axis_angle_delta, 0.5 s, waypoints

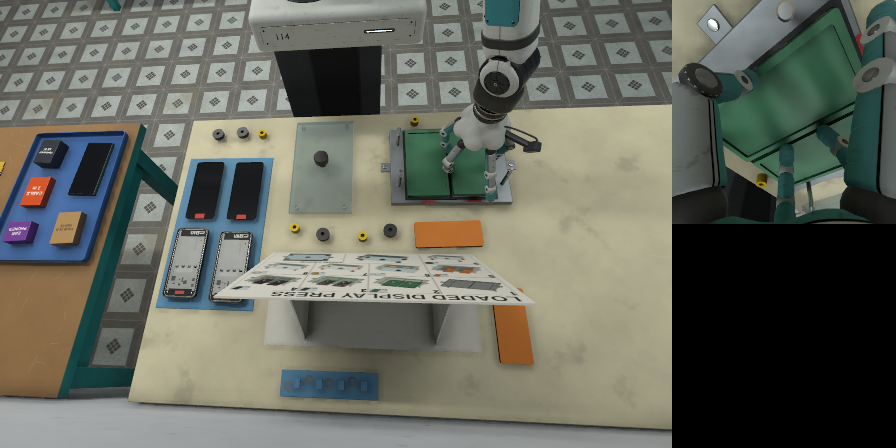R 305 332 42, 0 0 -100, -1 -100 0, 79, tips 0 -50 147, 100 -33 140, 25 39 146, -24 39 146, -100 -32 140. Base. Camera 759 119 739, -39 -10 -92, -3 99 -10

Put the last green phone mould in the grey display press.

position: 0.0 0.0 -0.3; rotation: -0.11 0.08 0.99 0.5; gripper: 6.4; thumb: 0.0 0.5 -0.1; index: 0.6 -0.2 -0.5; middle: 0.2 -0.3 0.0; ring: -0.2 -0.3 0.0; little: -0.6 -0.2 -0.5
base: 0.0 0.0 0.0
